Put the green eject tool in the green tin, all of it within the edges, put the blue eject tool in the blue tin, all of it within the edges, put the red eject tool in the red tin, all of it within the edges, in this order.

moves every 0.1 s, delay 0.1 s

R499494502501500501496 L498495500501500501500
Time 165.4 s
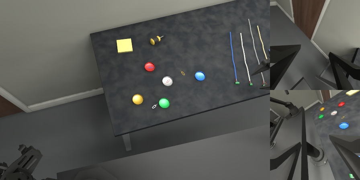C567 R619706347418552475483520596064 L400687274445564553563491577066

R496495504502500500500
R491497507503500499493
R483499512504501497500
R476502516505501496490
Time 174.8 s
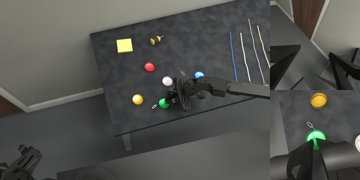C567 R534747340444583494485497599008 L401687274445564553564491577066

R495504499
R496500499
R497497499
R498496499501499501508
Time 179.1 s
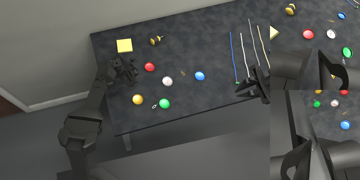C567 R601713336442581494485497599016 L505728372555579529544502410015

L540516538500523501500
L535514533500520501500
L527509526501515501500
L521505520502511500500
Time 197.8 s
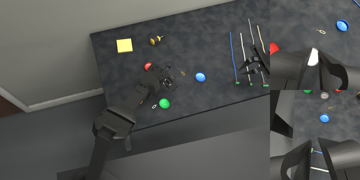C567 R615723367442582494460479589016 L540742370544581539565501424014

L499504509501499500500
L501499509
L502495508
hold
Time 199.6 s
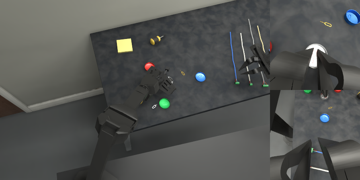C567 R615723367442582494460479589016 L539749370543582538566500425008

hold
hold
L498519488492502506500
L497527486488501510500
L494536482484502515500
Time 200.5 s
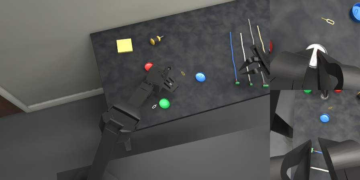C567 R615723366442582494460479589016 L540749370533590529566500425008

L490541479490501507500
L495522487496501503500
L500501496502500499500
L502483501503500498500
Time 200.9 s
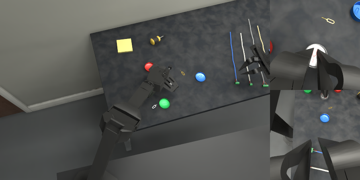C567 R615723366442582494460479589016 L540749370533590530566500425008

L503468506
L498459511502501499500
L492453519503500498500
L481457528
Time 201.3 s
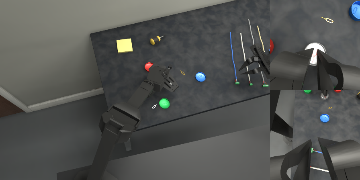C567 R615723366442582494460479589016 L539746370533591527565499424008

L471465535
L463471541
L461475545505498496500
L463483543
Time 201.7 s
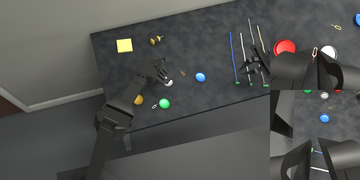C567 R615723366442582494460479589016 L529741379534589529565500424008

L468489538504499497500
L476491531
L485492524
L492492518
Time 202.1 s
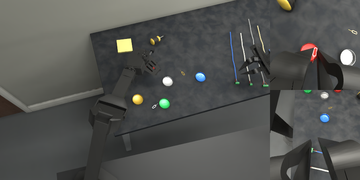C567 R615723366442582494460479589016 L519742388535589530566500425008

L497491513503500498500
L499490510
hold
hold
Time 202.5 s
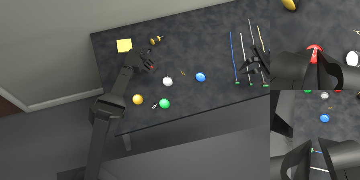C567 R615723366442582494460479589016 L518743389535589530566499425008

hold
L503495504503501499500
L506503501502501499500
L507508500502501499500
L507510499
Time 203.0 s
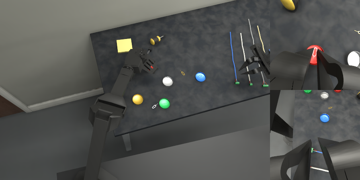C567 R615723366442582494460479589016 L519746389536588530566499425008

L506507500502502499500
L505502501
L504498501
L503496501502500499508
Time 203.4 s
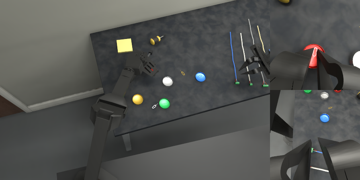C567 R615723366442582494460479589016 L520749389537588531565500424008

L503496501
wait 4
L503480504503501499500
L504465506505501499500
L500457504505500498500
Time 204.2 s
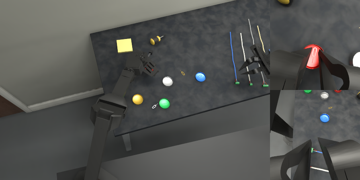C567 R615723366442582494460479589016 L520749389537588530565499424016

L495449501506500497500
L488444493507499495500
L480445484507499495500
L473447475508498494500
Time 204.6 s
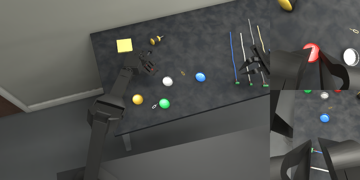C567 R615723366442582494460479589016 L517740386539586532564499423016

L469449468508498494500
L470454466508499494500
L474459468507499494500
L479465476
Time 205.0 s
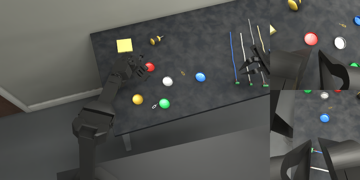C567 R615723366442582494460479589016 L508731373543583536564500423016

L485469484506498496500
L491474492
hold
hold
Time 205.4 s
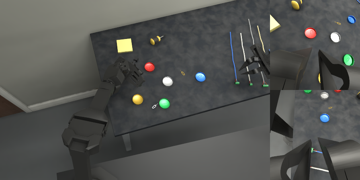C567 R615723366442582494460479589016 L505728369544581538565499424016

hold
hold
R499489503
hold
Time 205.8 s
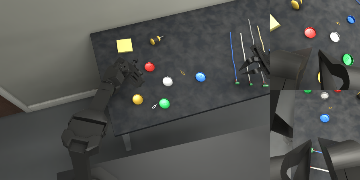C567 R615723366442582494460479589016 L505728369544581537565499424016

hold
hold
hold
hold
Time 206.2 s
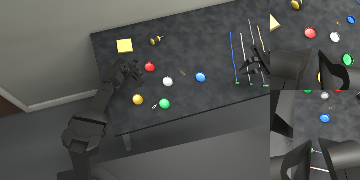C567 R615723366442582494460479589016 L505728369544581537565499424016

done
